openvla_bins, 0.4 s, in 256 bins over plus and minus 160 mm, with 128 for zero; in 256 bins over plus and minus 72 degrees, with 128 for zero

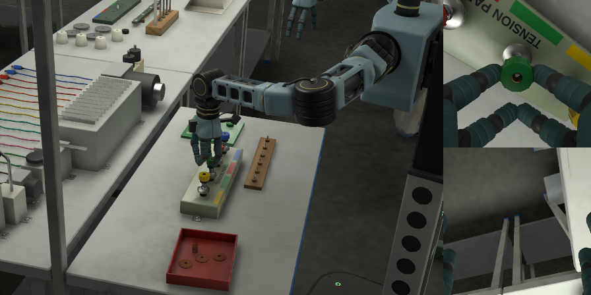R 263 -390 2230, -6 88 47, -48 39 -79, 112, tips 19 -66 131, 19 66 131, -19 66 131, -19 -66 131. L -43 34 1787, -6 88 47, 36 46 -81, 21, tips 19 18 131, 19 -19 131, -19 -6 127, -19 6 127. Base. Camera 981, 6 -88 -47

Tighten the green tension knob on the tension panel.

128 128 128 128 128 128 255 128 128 128 128 128 128 128 128 128 128 128 128 131 123 138 123 203 168 15 128 128 128 128 128 128 128 128 128 128 128 128 128 128 128
